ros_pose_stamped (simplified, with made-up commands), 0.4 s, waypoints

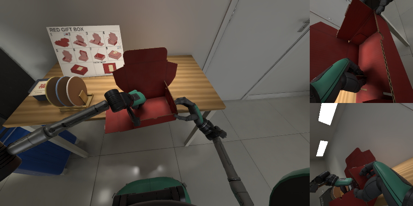R 439 -159 832, 13 99 7, 79 -15 60, 47, tips 17 19 124, 21 76 125, 4 85 126, -12 81 122, -28 79 109. L 519 31 779, 31 18 -93, -59 81 -4, 0, tips 16 -39 124, 21 -50 124, 5 -51 125, -12 -52 120, -27 -52 109. Base. Camera 156 -11 1245, 63 -9 -77, -12 -99 2
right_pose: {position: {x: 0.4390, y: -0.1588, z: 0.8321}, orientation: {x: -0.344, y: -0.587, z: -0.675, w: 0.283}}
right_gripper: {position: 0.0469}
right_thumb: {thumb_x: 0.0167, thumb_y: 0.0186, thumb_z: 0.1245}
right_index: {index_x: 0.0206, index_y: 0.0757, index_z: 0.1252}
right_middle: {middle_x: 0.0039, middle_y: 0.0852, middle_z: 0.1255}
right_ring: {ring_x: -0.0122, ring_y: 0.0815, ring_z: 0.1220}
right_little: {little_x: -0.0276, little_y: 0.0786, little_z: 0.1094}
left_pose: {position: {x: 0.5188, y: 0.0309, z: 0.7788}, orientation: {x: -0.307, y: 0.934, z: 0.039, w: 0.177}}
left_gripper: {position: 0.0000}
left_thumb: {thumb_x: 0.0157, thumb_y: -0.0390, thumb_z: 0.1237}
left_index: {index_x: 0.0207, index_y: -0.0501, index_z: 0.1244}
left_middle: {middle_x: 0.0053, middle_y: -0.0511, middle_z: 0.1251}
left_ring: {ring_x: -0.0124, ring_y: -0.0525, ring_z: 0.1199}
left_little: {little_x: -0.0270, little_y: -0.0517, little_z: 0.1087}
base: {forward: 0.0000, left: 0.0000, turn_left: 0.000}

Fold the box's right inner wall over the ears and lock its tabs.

right_pose: {position: {x: 0.4395, y: -0.1528, z: 0.8302}, orientation: {x: -0.375, y: -0.636, z: -0.625, w: 0.254}}
right_gripper: {position: 0.0579}
right_thumb: {thumb_x: 0.0147, thumb_y: 0.0094, thumb_z: 0.1245}
right_index: {index_x: 0.0206, index_y: 0.0843, index_z: 0.1252}
right_middle: {middle_x: 0.0039, middle_y: 0.0850, middle_z: 0.1250}
right_ring: {ring_x: -0.0123, ring_y: 0.0852, ring_z: 0.1217}
right_little: {little_x: -0.0276, little_y: 0.0869, little_z: 0.1094}
left_pose: {position: {x: 0.5179, y: 0.0327, z: 0.7696}, orientation: {x: -0.309, y: 0.934, z: 0.042, w: 0.172}}
left_thumb: {thumb_x: 0.0217, thumb_y: -0.0755, thumb_z: 0.1034}
left_index: {index_x: 0.0190, index_y: -0.0312, index_z: 0.1143}
left_middle: {middle_x: 0.0051, middle_y: -0.0416, middle_z: 0.1201}
left_ring: {ring_x: -0.0124, ring_y: -0.0515, ring_z: 0.1199}
left_little: {little_x: -0.0240, little_y: -0.0467, little_z: 0.1067}
base: {forward: 0.0001, left: 0.0000, turn_left: 0.000}
